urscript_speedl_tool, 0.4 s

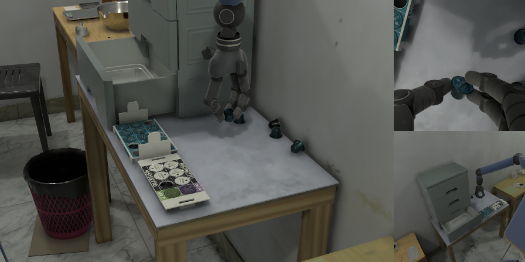R 76 603 1259, 0 100 1, 75 0 66, 19, tips 0 -22 176, 15 17 177, -15 22 178. Base. Camera 695, 0 46 89, 100 0 0

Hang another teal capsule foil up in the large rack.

speedl(in_tool([0.074, -0.168, -0.073, -0.01, 0.31, -0.25]), a=5)
rq_move(248)
set_thumb([0.000, 0.000, 0.000])
set_index([0.000, 0.000, 0.000])
set_middle([0.000, 0.000, 0.000])
set_base([0.000, 0.000, 0.000])
